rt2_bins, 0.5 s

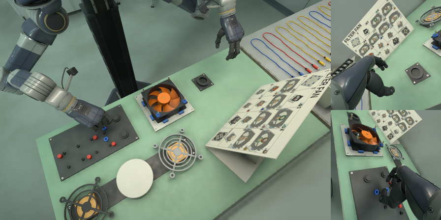R 423 -226 67, 0 1 -100, 73 68 1, 12, tips 18 28 106, 18 66 108, 6 44 74, -10 40 66, -22 39 60. L 423 349 147, 1 0 -100, -100 0 -1, 62, tips 15 -8 124, 23 -85 125, 6 -85 125, -10 -40 66, -22 -39 60. Base. Camera 785 -153 680, -40 24 -88, 51 86 0

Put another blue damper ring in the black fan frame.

0 125 122 107 129 128 134 224 128 128 128 128 128 128 128 128 128 128 128 128 128 128 128 128 128 128 128 128 128 91 128 128 128 128 128 128 128 128 128 128 128 128 128 128 128 128 128 128
